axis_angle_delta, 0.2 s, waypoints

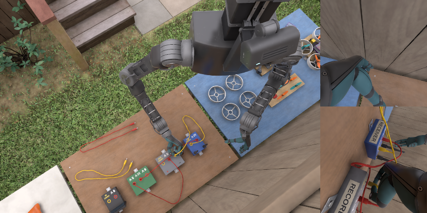R 437 -226 68, 94 -9 -31, 10 99 1, 0, tips 17 38 106, 18 58 108, 6 45 63, -10 43 55. L 396 106 173, 25 -58 -78, -44 -78 44, 96, tips 15 12 123, 21 -106 124, 4 -106 125, -13 -107 122. Base. Camera 545 -295 1530, -28 -1 -96, 2 100 -2

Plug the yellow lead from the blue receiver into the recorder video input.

right position: 0.0 0.0 -0.1; thumb: 0.5 2.8 -2.1; index: 0.6 -2.6 -2.1; middle: 0.0 0.0 0.0; ring: 0.0 0.1 0.0
left position: 0.0 0.0 0.0; rotation: 0.31 0.89 0.33 0.4
base: 0.0 0.0 0.0
